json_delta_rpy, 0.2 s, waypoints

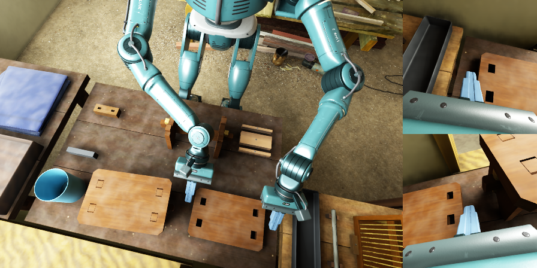R 681 24 741, 75 -2 -66, 0 -100 3, 0. L 706 289 740, 66 3 -75, 1 -100 -3, 0. Base. Camera 745 57 1397, -40 -6 -92, -20 98 3

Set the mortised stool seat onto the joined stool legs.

{"right": {"position": {"x": 13.0, "y": 2.8, "z": -13.0}, "rotation": {"roll": 0.0, "pitch": -0.1, "yaw": 0.0}}, "left": {"position": {"x": -0.1, "y": -2.2, "z": -12.0}, "rotation": {"roll": 0.1, "pitch": -0.1, "yaw": 0.0}}}
